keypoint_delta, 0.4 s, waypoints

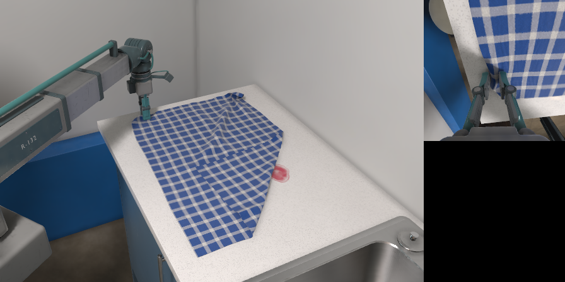R -221 800 1289, 2 100 -5, 40 -6 -92, 17. Base. Camera 1726, 0 58 82, 100 -1 0

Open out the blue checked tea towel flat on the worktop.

R503502494503500493497500507 B500500500
